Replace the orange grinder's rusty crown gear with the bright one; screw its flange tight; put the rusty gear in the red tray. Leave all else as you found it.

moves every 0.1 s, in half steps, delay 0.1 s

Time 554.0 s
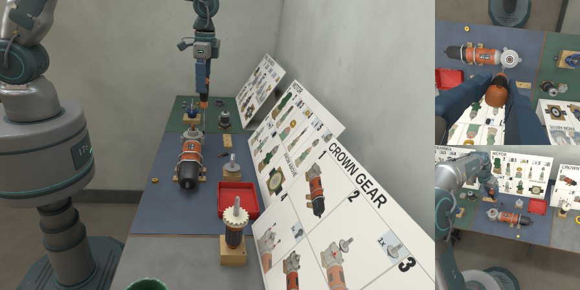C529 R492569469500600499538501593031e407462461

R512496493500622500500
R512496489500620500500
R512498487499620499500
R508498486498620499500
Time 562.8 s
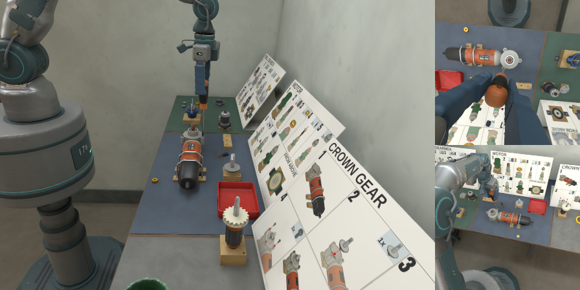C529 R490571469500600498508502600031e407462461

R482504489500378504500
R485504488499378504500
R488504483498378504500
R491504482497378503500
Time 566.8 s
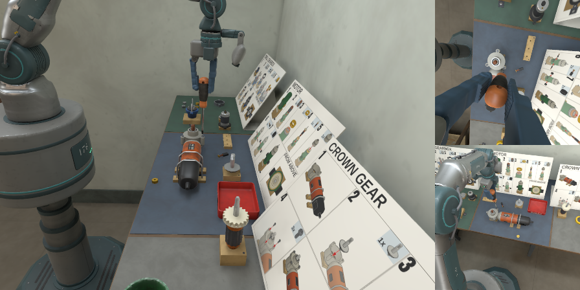C529 R495569465499600500598501479031e410464459

R496498501500504500500
R498498500
hold
hold
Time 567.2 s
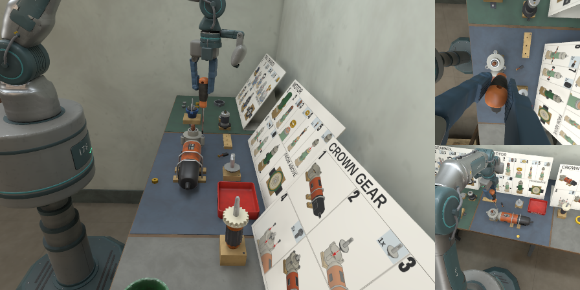C529 R495569465499600500597501477031e410464459

R498502499
R498506499
R498510499
R498510500500494500500
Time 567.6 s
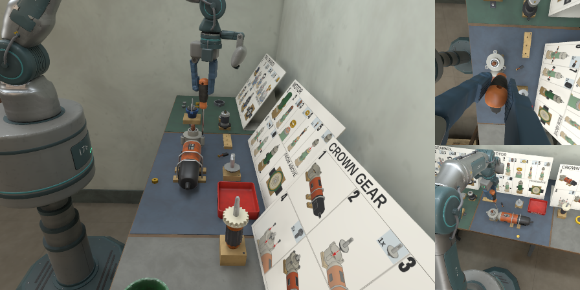C529 R495570465499600500597501477031e410464459

R496506507500454500500
R493504514500408502500
R490504515500382502500
R487504513502378502500
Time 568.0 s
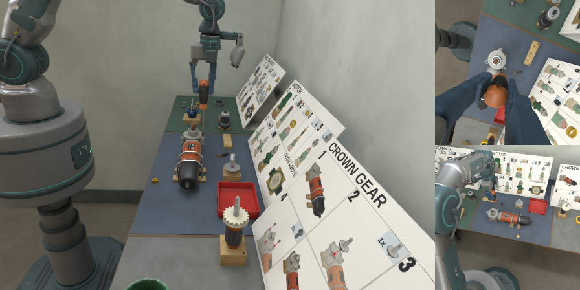C529 R495571467499600499598501519031e410464460

R482504509501378503500
R480504507501378503500
R479504503500378503500
R480504500501378504500
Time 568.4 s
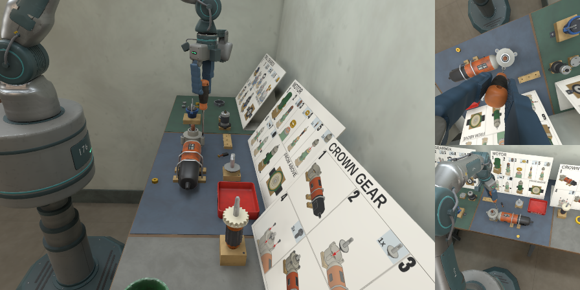C529 R492571469500600498549501587031e408463461

R481504495502378504500
R480504492501378504500
R480504489500378504500
R483504485497378503500
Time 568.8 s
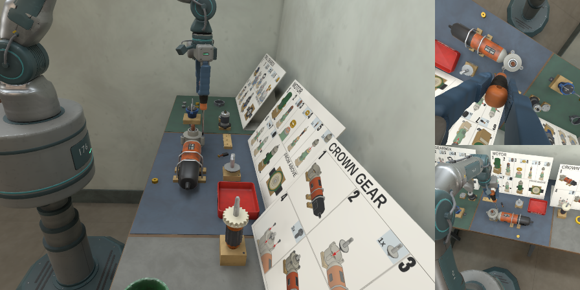C529 R488571468500600499465501594031e406461460

R488504483498376504500
R492504481497378503500
R495504481497378502500
R497504481497378499500
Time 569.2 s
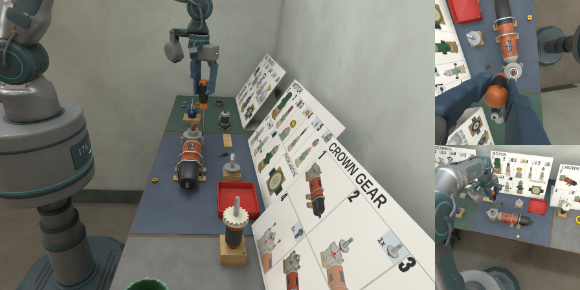C529 R487571465501600499406501534031e404460459

R502504481498378500500
R508504484498378500500
R511504486496378499500
R513504490499378497500
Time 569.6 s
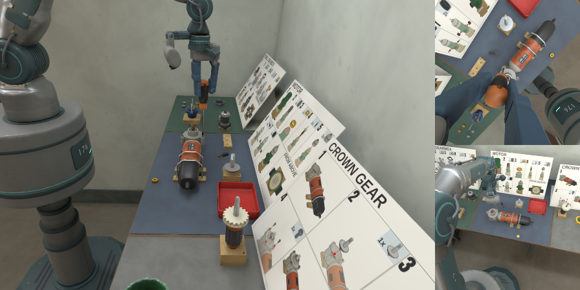C529 R488571462501600500413501450031e404460458

R515504493500378497500
R516502497500386497500
R509494500498426497500
R503484501499470496500
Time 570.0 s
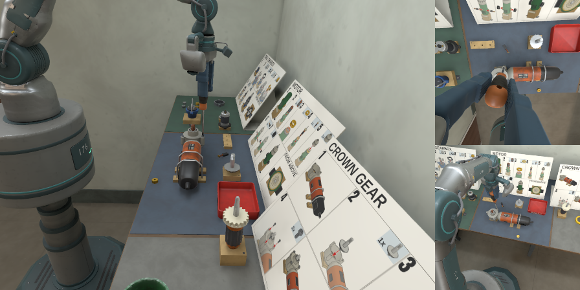C529 R491571460501600501477501403031e406462457

R498482500
R496488499502506498500
R490496500500548500500
R486498501500592500500
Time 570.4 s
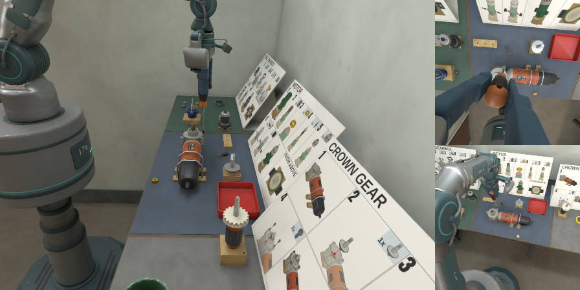C529 R491569460503600501470501405031e405461457

R481498506500616500500
R482496508501620502500
R484496512501620502500
R488498513502620501500
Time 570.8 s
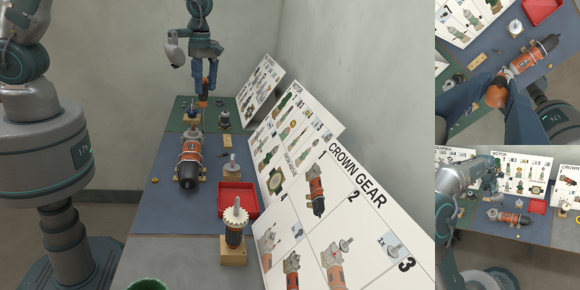C529 R488569462502600499409501459031e403459458

R491498516502620501500
R494498517502620500500
R498498518500620500500
R502498516500620500500
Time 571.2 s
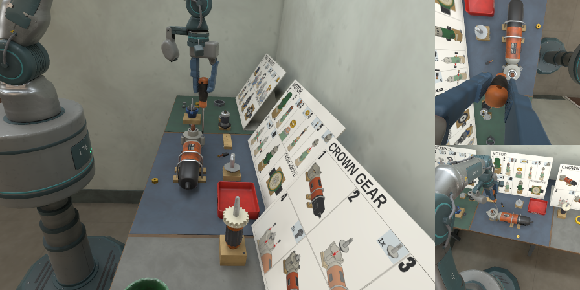C529 R487569465501600499410501543031e403459459

R505496515502622499500
R507496512502622499500
R509496510500620497500
R513498509499620497500
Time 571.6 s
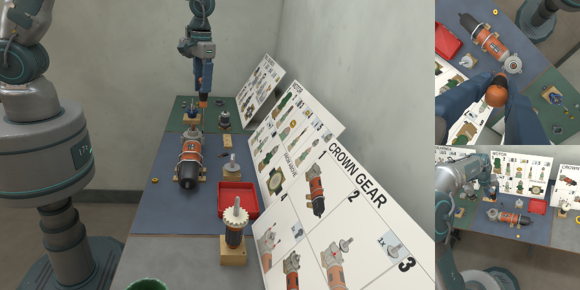C529 R488569468500600499464501593031e404460460

R515498506501620498500
R516498501500622498500
R515496495500622498500
R512496493499620498500
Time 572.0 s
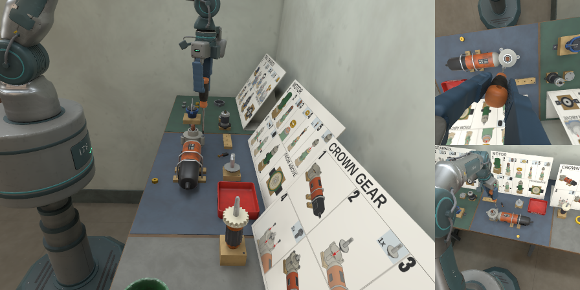C529 R492569469500600499548501588031e407462461

R512496489499620498500
R509498487500620500500
R506498485500622500500
R503496484500614500500
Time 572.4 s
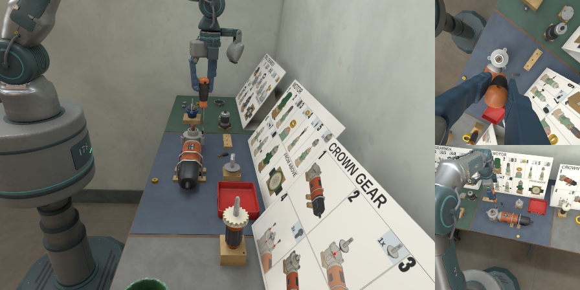C529 R495569467499600499598501521031e409464460

R501496488498572500500
R498498496498528500500
R498498500
hold
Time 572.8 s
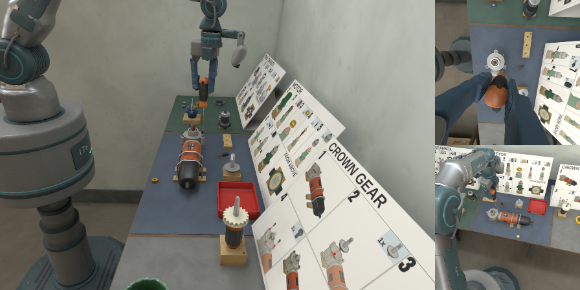C529 R495569465498600499597501477031e410464459

hold
R498502500502502500500
R499506502
R499510502
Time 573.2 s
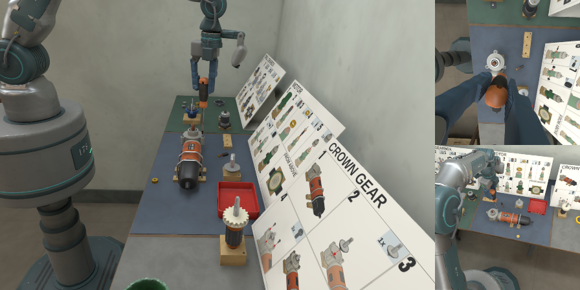C529 R495569465499600500597501477031e410464459

R499510502500492500500
R496508507500452500500
R493504514502408500500
R490504515502382500500
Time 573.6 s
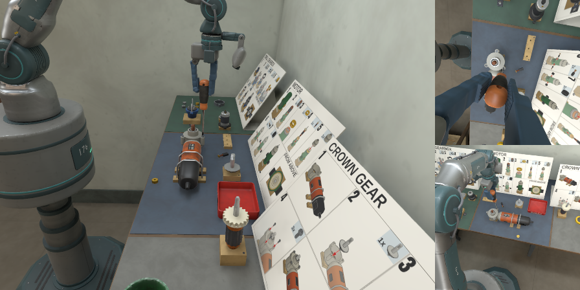C529 R495571467499600499600501508031e411465460

R487504513502378500500
R484504510502378501500
R482504508503378502500
R480504504503378503500
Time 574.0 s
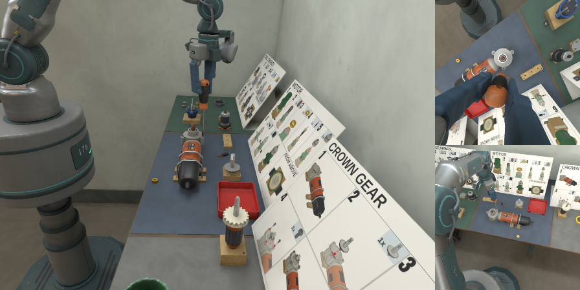C529 R493571469499600499567502575031e409464461

R481504501501378502500
R481504497501378502500
R480504494502376502500
R482504488502378502500
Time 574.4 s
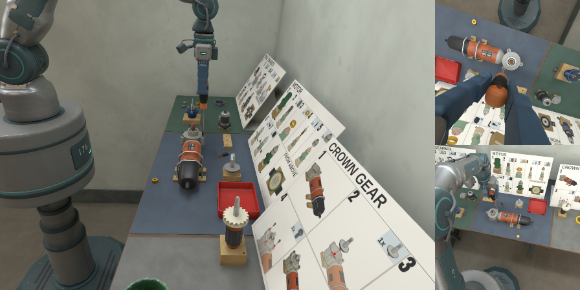C529 R489571469500600498475502597031e406462461

R485504486501378502500
R490504484499378502500
R493504484499378502500
R496504483498378501500
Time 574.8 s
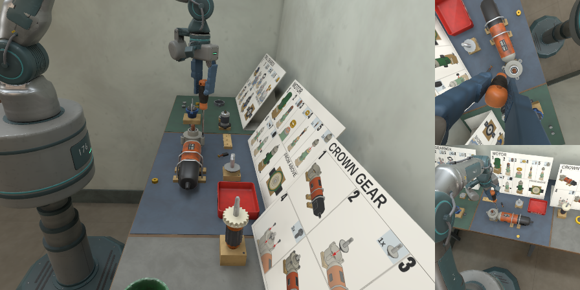C529 R487571466500600498415501553031e404460460

R500504482498378501500
R504504483498378499500
R508504484500378498500
R511504486500378498500
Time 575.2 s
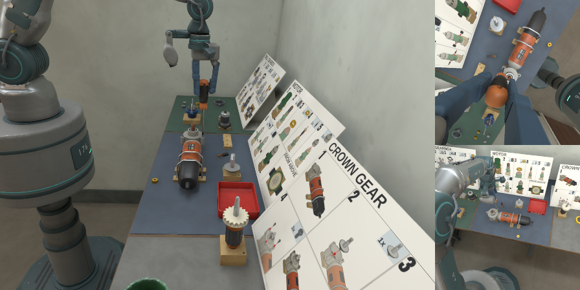C529 R488571462501600499408501460031e404460458

R513504490499378497500
R516504495500378497500
R516504497500384497500
R511494499501426497500
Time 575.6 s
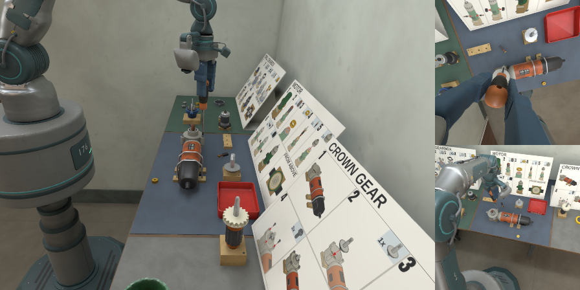C529 R491571461501600500461500408031e406461457

R503484501501470496500
R498482502
R496488501501508496500
R490496500500548500500
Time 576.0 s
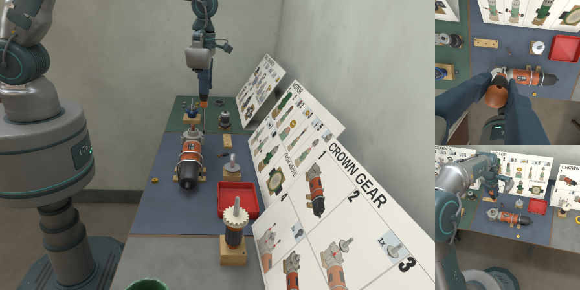C529 R491569461503600501481501402031e405461457

R486498501500592500500
R480498504501616502500
R482496508501620502500
R485496510501620502500
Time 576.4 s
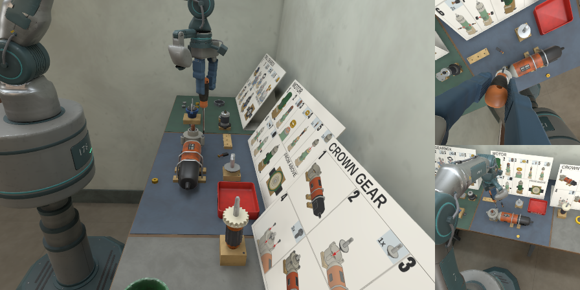C529 R489569462502600500420502441031e403460457

R488498513500620500500
R489498515500620500500
R492498517502620500500
R498498518502620500500
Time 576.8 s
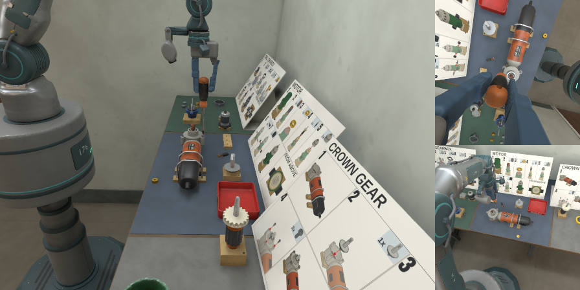C529 R487569464501600499401502512031e402459459

R502498516502620500500
R505496515500620500500
R508496514502622499500
R511498512501622498500
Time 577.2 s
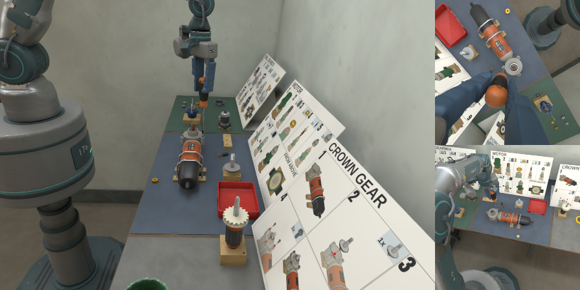C529 R488569468500600499444501583031e404460460

R513498509501620498500
R514498504499620498500
R514496501498622498500
R513496496500622498500
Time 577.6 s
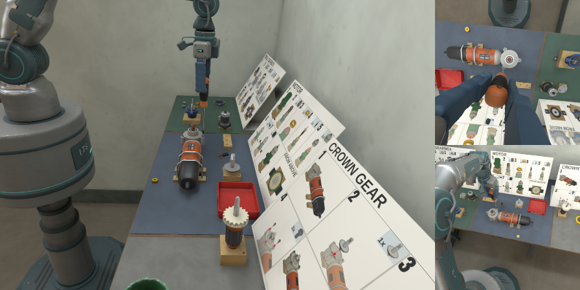C529 R492569469500600498538501592031e407462461

R514496492500620500500
R514498488500620500500
R511498488500620500500
R506496485499622497500
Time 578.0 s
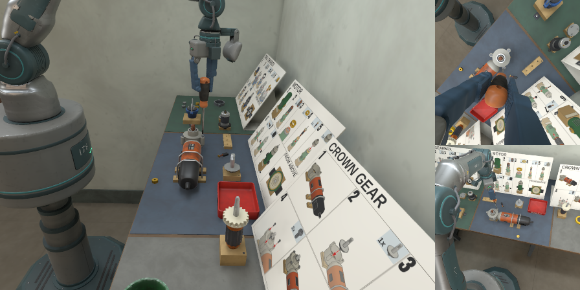C529 R494569468499600499591501541031e409464460

R503496484499614497500
R499498490498572500500
R500498496500528500500
R498498500
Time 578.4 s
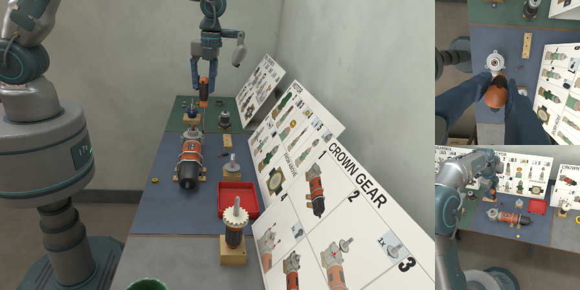C529 R495569465499600500598501478031e410464459

R498496500500500500500
hold
hold
R496504499500502500500
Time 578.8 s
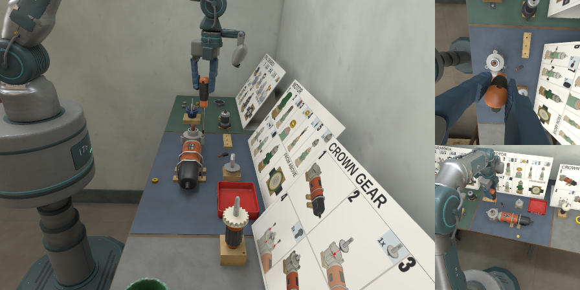C529 R495569465499600500597501477031e410464459

R494508499
R494512499
R496510501500492500500
R496508507500452502500
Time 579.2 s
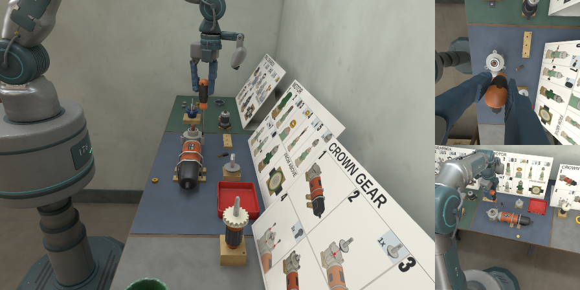C529 R495571465500600499597500477031e410464459

R492506512500408502500
R490506515502382502500
R485506513502378502500
R484506510503378503500
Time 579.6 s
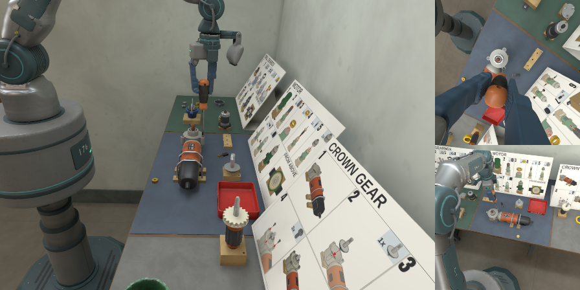C529 R494571468500600499592501540031e410464460

R482506508502378504500
R480506504502378504500
R478506501502378503500
R479506496502378504500
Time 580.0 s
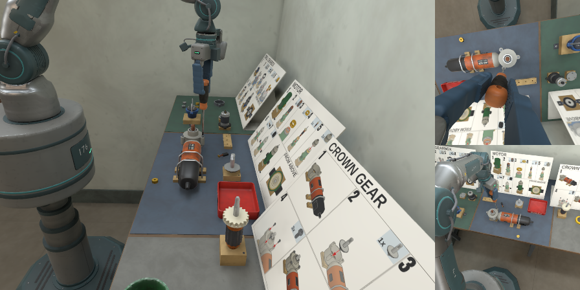C529 R491571469500600498519502598031e407462461

R478506492501378504500
R480506489500376504500
R483506485499378504500
R488506483498378504500
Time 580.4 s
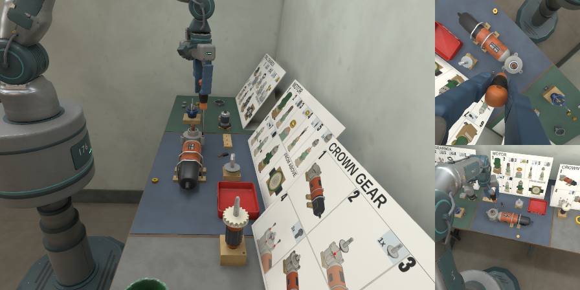C529 R488571468501600498445502584031e405461460

R491506482497378503500
R495506481497378502500
R499506480498378501500
R503506481498378500500
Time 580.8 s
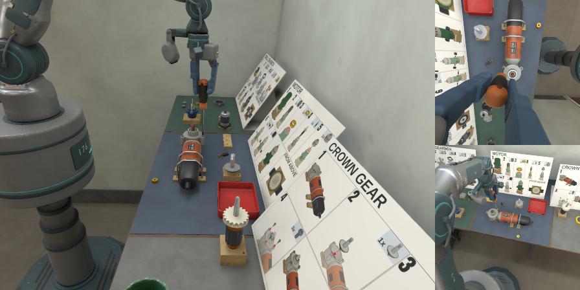C529 R487571464502600499401502513031e403460459

R506506484498378500500
R509506487498378500500
R513506490498378499500
R515506493498378499500
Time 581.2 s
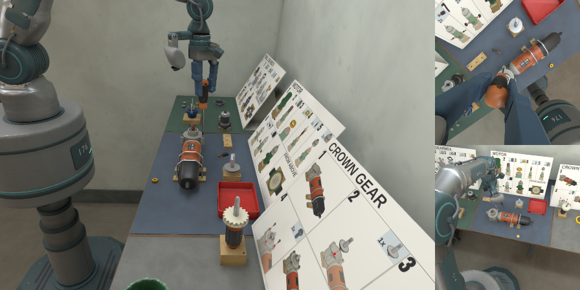C529 R489571461502600500426501433031e404460457

R514504495500386497500
R509496500501426497500
R503486501499470498500
R498484502
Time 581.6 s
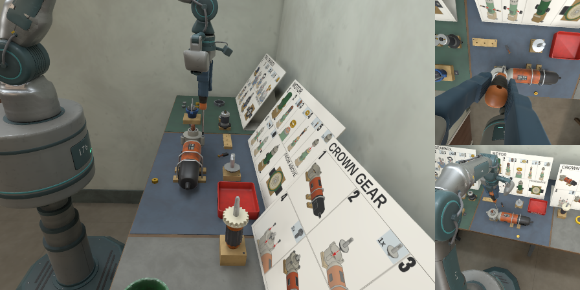C529 R491570461501600501481501402031e406462457

R496488501502506498500
R489494498502546500500
R483496497503588504500
R479496500501610504500
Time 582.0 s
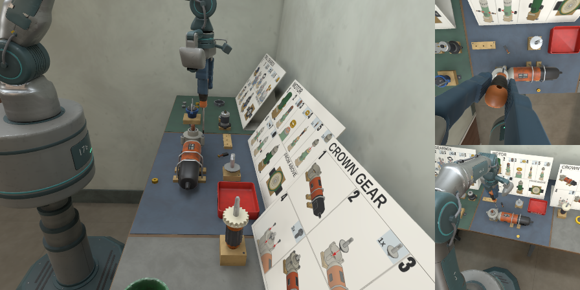C529 R490569461502600501462502408031e405461457

R479496502501614502500
R480494504498616501500
R479496504500616503500
R482496505502616501500
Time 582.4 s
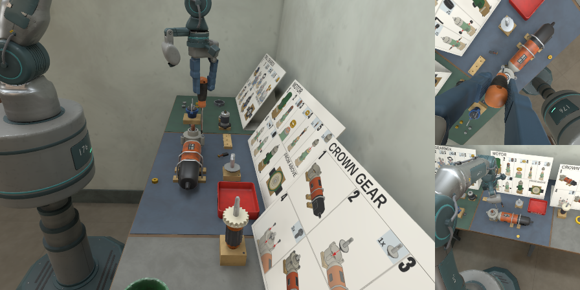C529 R486568461501600500403501475031e402459457

R483496504500616500500
R482496505500616500500
R483498507500616500500
R485498506500616500500
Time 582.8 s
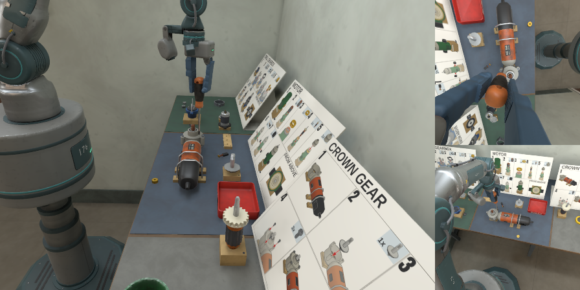C529 R483568462502600500411501546031e399458457

R487498506500616500500
R489496506500616500500
R490496505500616500500
R490498505498616499500
